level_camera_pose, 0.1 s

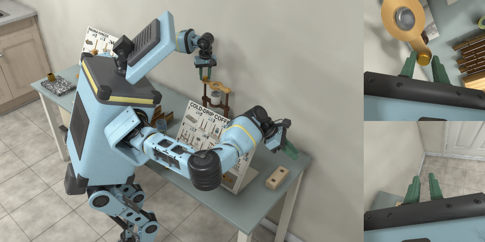R 393 856 894, 73 64 -25, -33 0 -95, 19. L 102 915 1565, 0 100 -1, -99 0 -16, 33. Base. Camera 1207, -2 61 79, 100 3 0
R598714473573564475467500405019 L525729641500600499401500484033 B500500500

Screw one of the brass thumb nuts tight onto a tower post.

L525729641500600499417500444033
